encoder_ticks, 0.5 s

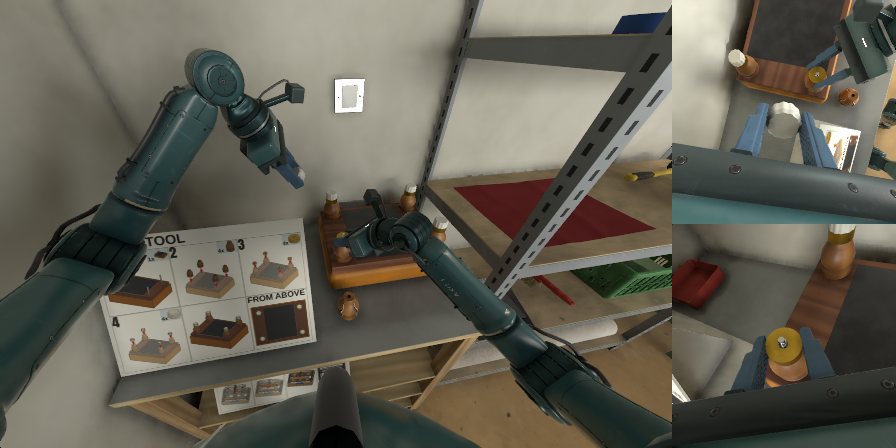R joints 35 21 -38 105 -142 64 3, 546 -19 169, 58 56 -59, 70 -72 0, 36. L joints 72 22 -38 93 67 -103 152, 547 85 346, 33 -38 -86, -94 -21 -27, 35. Torso joints 425. Base. Head 0 39. Camera 115 0 564, 78 0 -63, 0 -100 0
2445,2286,1613,3247,437,2775,2084,36,2866,2299,1614,3103,2805,875,3774,35,425,0,0,2048,2049,2492

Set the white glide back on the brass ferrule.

2444,2289,1614,3251,438,2777,2085,52,2865,2298,1613,3104,2804,876,3775,22,425,0,0,2048,2050,2491
